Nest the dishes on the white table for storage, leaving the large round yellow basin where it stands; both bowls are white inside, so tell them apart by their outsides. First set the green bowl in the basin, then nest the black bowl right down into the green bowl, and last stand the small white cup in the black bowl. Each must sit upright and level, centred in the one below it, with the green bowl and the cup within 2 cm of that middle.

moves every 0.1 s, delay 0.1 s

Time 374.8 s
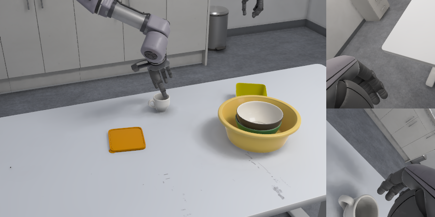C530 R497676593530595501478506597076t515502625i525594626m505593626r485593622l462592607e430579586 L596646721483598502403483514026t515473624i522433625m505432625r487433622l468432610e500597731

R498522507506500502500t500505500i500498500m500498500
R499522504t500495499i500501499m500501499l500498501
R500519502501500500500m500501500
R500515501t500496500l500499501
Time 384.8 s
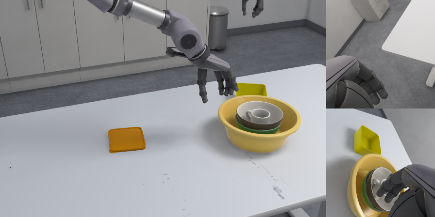C530 R538650536515596474573507568069t515504624i524589626m505589626r485589621l463589609e445560530 L596646721483598502403483514026t515473624i522433625m505432625r487433622l468432610e500597731

done
